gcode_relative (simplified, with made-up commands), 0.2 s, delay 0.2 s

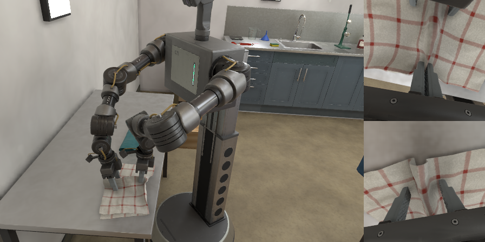R 501 81 829, -18 12 -98, -53 -85 0, 52. L 408 130 852, 9 -6 -99, -53 -85 0, 3. Base. Camera 776 956 1631, -49 -73 -48, -84 54 5

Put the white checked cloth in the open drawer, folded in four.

T1 G91 G1 X0.0 Y0.0 Z0.0 A0.0 B0.0 C0.0 S12.0
T2 G91 G1 X0.0 Y0.0 Z0.0 A0.0 B0.0 C0.0 S0.0
